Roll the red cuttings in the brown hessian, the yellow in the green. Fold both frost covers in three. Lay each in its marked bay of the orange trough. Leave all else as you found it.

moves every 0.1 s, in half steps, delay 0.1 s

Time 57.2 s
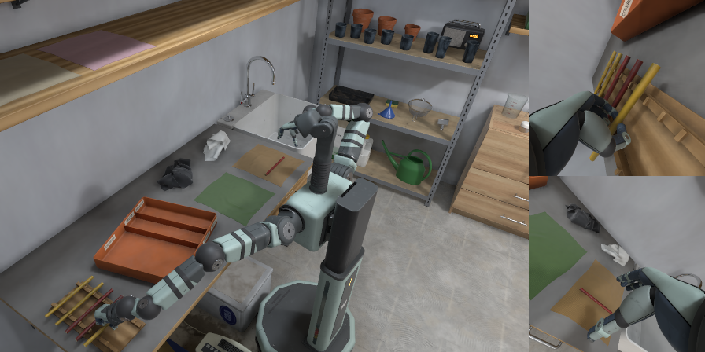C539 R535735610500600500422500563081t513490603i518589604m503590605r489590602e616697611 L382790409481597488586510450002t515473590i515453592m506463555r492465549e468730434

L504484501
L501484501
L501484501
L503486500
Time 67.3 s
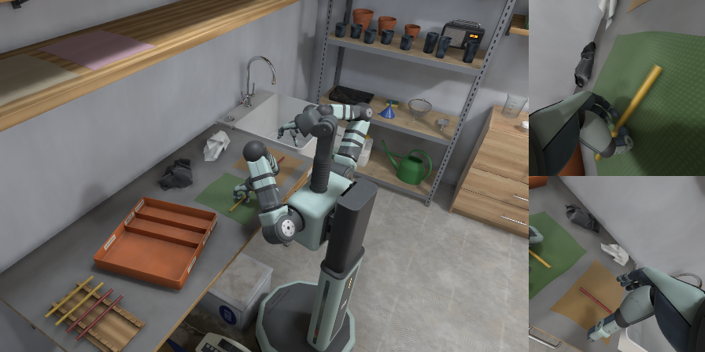C539 R535735611500600500422500563081t513490603i518589604m503590605r489590602e616696611 L482793573489598483586500449012t514478591i514443592m506463563r492466555e500696529

L492434494t500501500i500499500
L482430493
L472434491
L462440487
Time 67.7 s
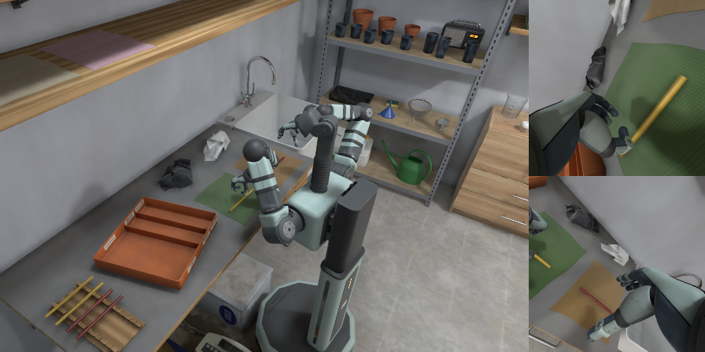C539 R536735610500600500422500563081t513490603i518589604m503590605r489590602e616696611 L479780572490598483586500449013t514478591i514443592m506463563r492466555e500689520

L458446485
L462458487499500501500
L472472491
L486484494
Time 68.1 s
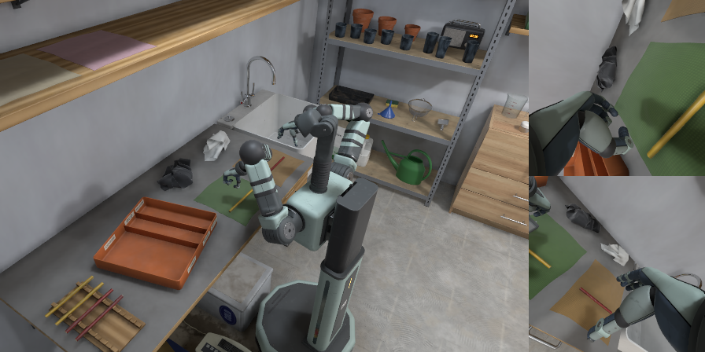C539 R535735610500600500422500563081t513490603i518589604m503590605r489590602e616696611 L471769569490598482586500449013t514478591i514442592m506463563r492466555e498684511

L496494496
hold
hold
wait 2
Le507498502
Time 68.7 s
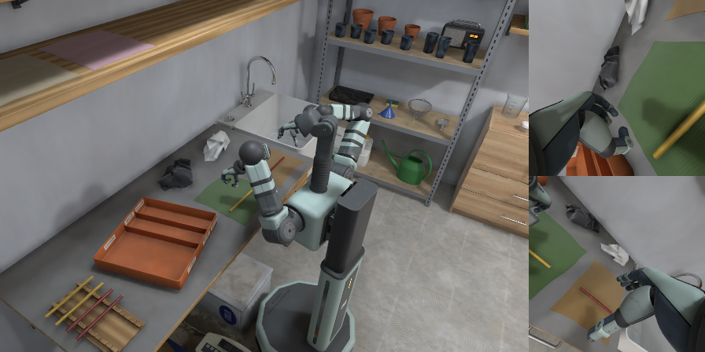C539 R535735610500600500422500563081t513490603i518589604m503590605r489590602e616696611 L470768569489598482586500449013t514478591i514442592m506463563r492466555e497684510

Le531490503
L500500497e552484505
Le559484507
L500498494501498499500e559488509
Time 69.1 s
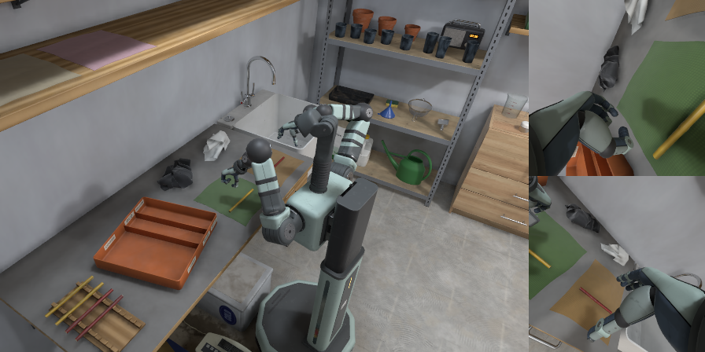C539 R535735610500600500422500563081t513490603i518589604m503590605r489590602e616696611 L470768569489598482586500448013t514478591i514442592m506463563r492466555e507681511

L492498491e551492506
L475496485500498500500e525496500
L455492477e494498491
L435490468503498500500
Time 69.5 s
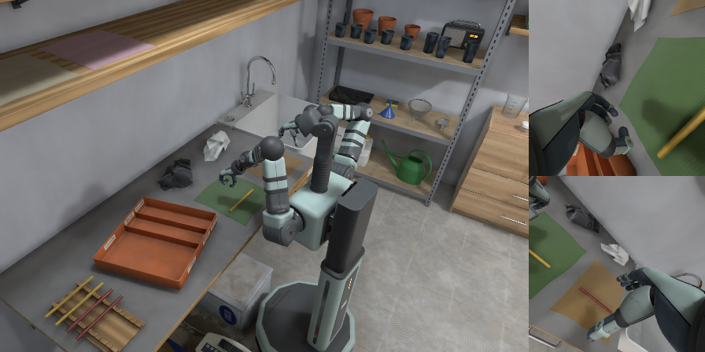C539 R536735610500600500422500563081t513490603i518589604m503590605r489590602e616696611 L466768568489598482586500449013t514478591i514442592m506463563r492466555e513680511

L424490459503496500500
L419488451501496501500
L417486446500496503500
L420486444503496503500
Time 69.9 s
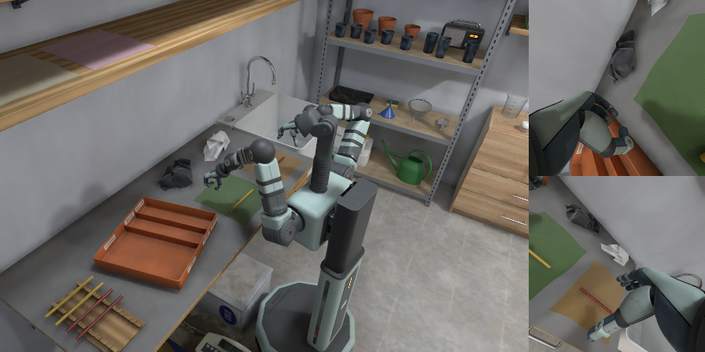C539 R535735610500600500422500563081t513490603i518589604m503590605r489590602e616696611 L449765559489598483587501452013t514478591i514442592m506463563r492466555e506679506

L423488441
L425490437503498503500
L428492431
L432492427501498504500
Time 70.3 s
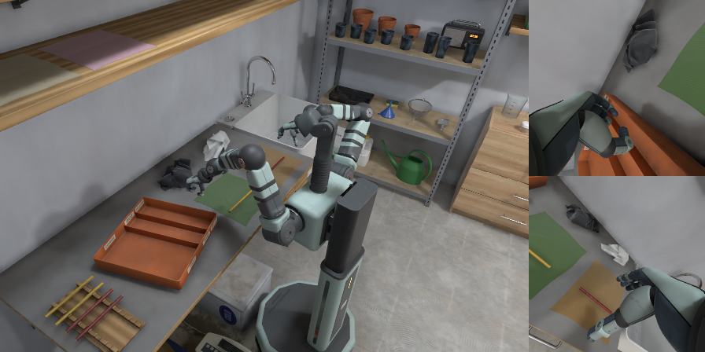C539 R535735610500600500422500563081t513490603i518589604m503590605r489590602e616696611 L432763546488598484588503453013t514478591i514442592m506463563r492466555e498679497

L438494424
L442494420503498503500
L449496416503498503500
L458498410501500504500
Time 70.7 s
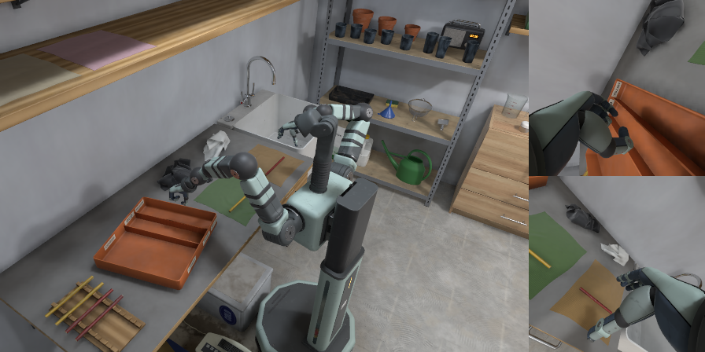C539 R535735610500600500422500563081t513490603i518589604m503590605r489590602e616696611 L418762529486598486589506454013t514478591i514442592m506463563r492466555e491680485

L466498408501500504500
L475500405504500504500e505502448
L480500402504500504500e527488496
L485498401503498506500e534482526
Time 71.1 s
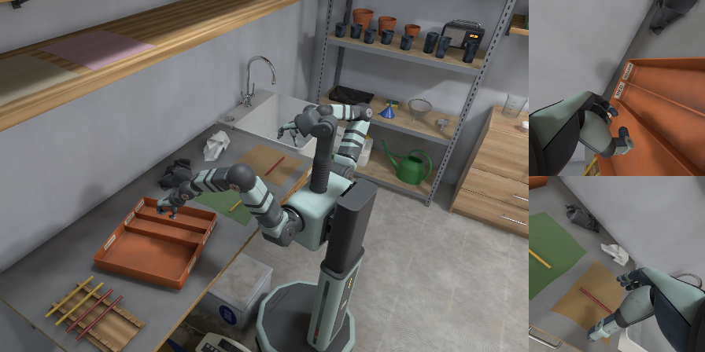C539 R535735610500600500422500563081t513490603i518589604m503590605r489590602e616696611 L411763509484598488588509454013t514478591i514442592m506463563r492466555e490680472

L486494402503498506500e521490519
L487496401e504498499
L486500399503500503500e493502493
L483502399504500504500e482508495
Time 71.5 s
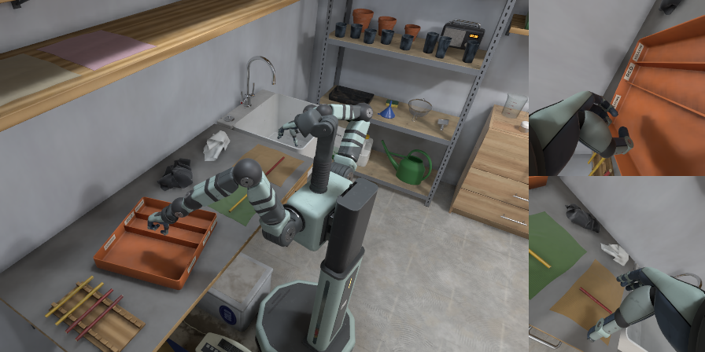C539 R535735610500600500422500563081t513490603i518589604m503590605r489590602e616696611 L407763488481597488588512455013t514478591i514442592m506463563r492466555e495678475

L477500402e470514498
L473498406500500503500e460520499
L469500408e451526495
L462504409500500503500e442536489
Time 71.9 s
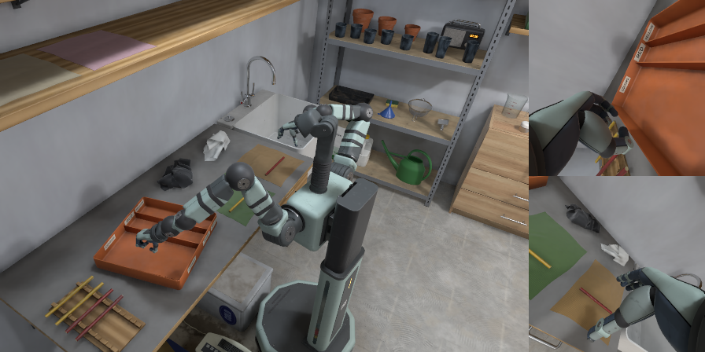C539 R535735610500600500422500563081t513490603i518589604m503590605r489590602e616696611 L402763466478597489588515454013t514478591i514442592m506463563r492466555e489681474

L458506410499502501500e442542478
L459512412497502503500e451544455
L457516413497504503500
L456520414497504503500
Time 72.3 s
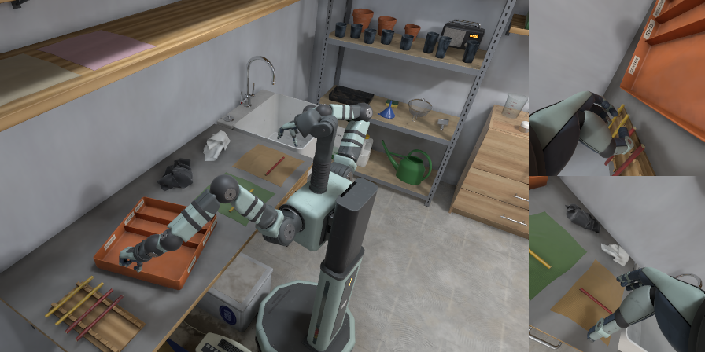C539 R535735610500600500422500563081t513490603i518589604m503590605r489590602e616696611 L391766445477597488587515452013t514478591i514442592m506463563r492466555e476692464

L455524416496504504500
L453530420
L453536429
L457546439499500501500
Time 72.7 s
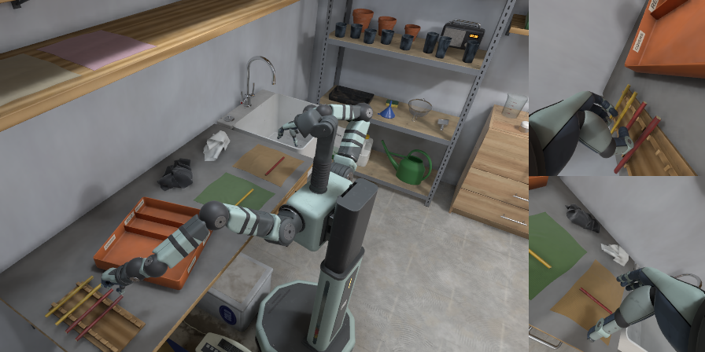C539 R535735610500600500422500563081t513490603i518589604m503590605r489590602e616696611 L382772429476596487586515451013t514478591i514442592m506463563r492466555e470703452

L463550450
L472544463
L485530476
L496512490
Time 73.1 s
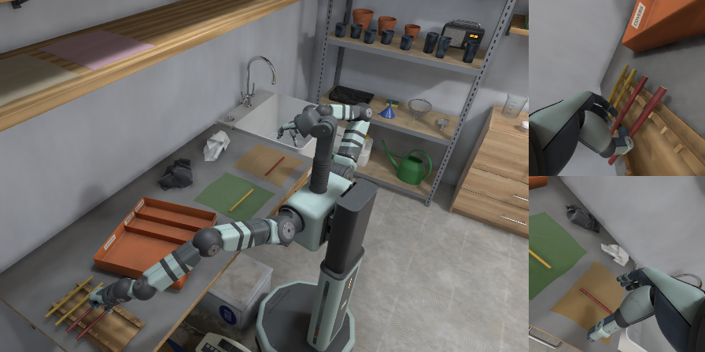C539 R535735610500600500422500563081t513490603i518589604m503590605r489590602e616696611 L375783419476596486586515451013t514478591i514442592m506463563r492466555e465721441

L501500499
hold
hold
hold
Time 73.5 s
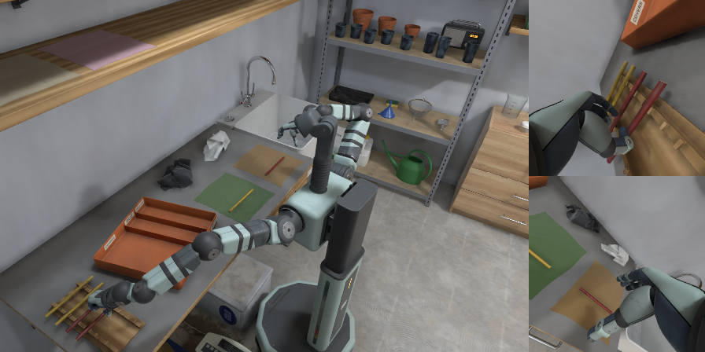C539 R535735610500600500422500563081t513490603i518589604m503590605r489590602e616696611 L374784418475596486586515451013t514478591i514442592m506463563r492466555e465724440

hold
L504496501
L506496503
hold
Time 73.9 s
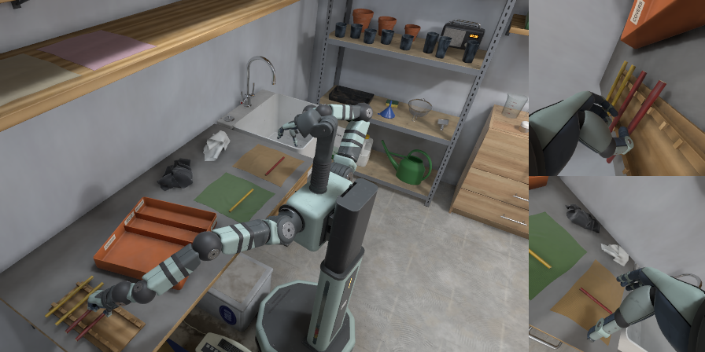C539 R535735610500600500422500563081t513490603i518589604m503590605r489590602e616696611 L374784418475596486586515451013t514478591i514442592m506463563r492466555e465724440

hold
hold
L499504499500502500500
L496508496
L494516491
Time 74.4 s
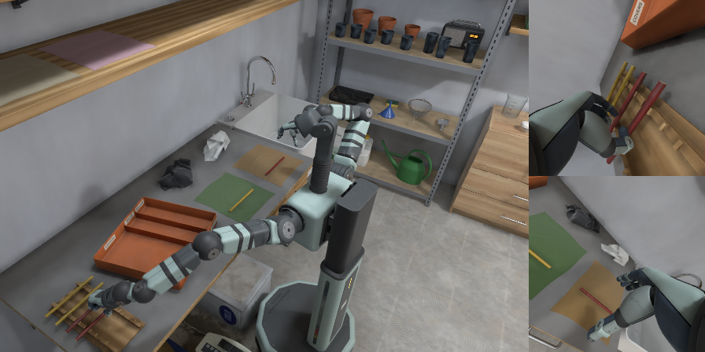C539 R535735610500600500422500563081t513490603i518589604m503590605r489590602e616696611 L374784418475596486585515450013t514478591i514442592m506463563r492466555e465725440

L494522491
L496524493
L497522494499502501500
L500520497
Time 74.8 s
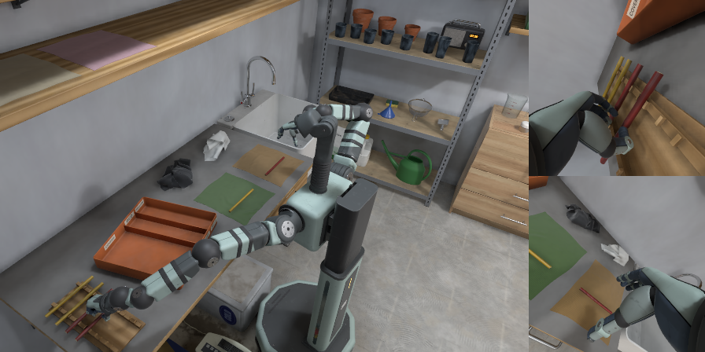C539 R535735610500600500422500563081t513490603i518589604m503590605r489590602e616696611 L372789416475596486585515450013t514478591i514442592m506463563r492466555e464731438

L504514499500500500500
L503506500
hold
hold
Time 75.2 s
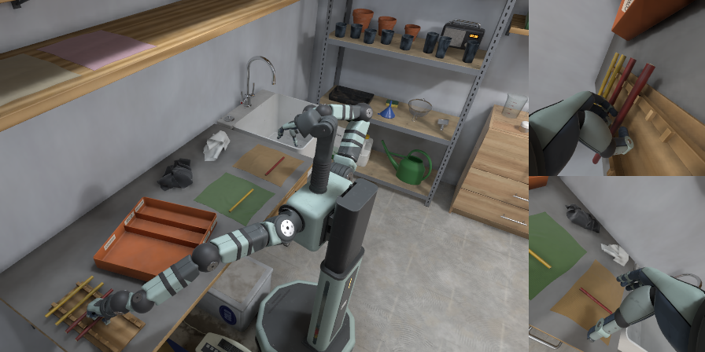C539 R535735610500600500422500563081t513490603i518589604m503590605r489590602e616696611 L372792415475596486585515450013t514478591i514442592m506463563r492466555e464735437

hold
Lt500496500i500504500
Lt500495500i500505500
Li501505500
Li501505500
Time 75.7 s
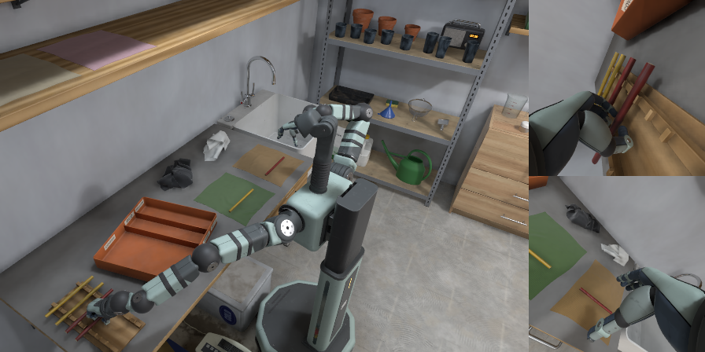C539 R535735610500600500422500563081t513490603i518589604m503590605r489590602e616696611 L372793415475596486585515450009t514476591i514445592m506463563r492466555e464735437

Li501505500
Lt500499500i500505500
Lt500498500i500505500
Lt500497500i500505500
